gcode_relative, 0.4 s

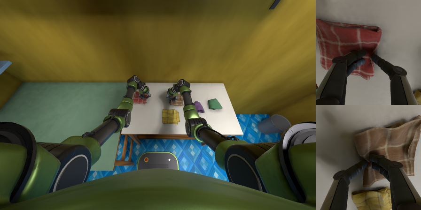R 641 -129 18, 3 -2 -100, -16 -99 2, 6, tips 0 -11 146, 12 10 147, -12 15 146. L 663 120 18, 4 2 -100, -7 -100 -2, 12, tips 0 16 145, 12 -13 147, -12 -14 146. Base. Head 0 60. Camera 101 0 856, 49 0 -87, 0 -100 0

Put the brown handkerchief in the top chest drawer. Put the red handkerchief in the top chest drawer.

T1 G91 G1 X-0.7 Y-4.6 Z0.3 A0.0 B0.0 C0.0 S0.0
T1 M100 (thumb) 0.0 0.7 0.3
T1 M100 (index) 0.0 -6.8 -0.3
T1 M100 (middle) 0.0 -5.6 0.5
T2 G91 G1 X0.2 Y3.4 Z0.2 A0.0 B0.0 C0.0 S0.0
T2 M100 (thumb) 0.0 -5.1 0.6
T2 M100 (index) 0.0 6.1 0.2
T2 M100 (middle) 0.0 5.5 0.5
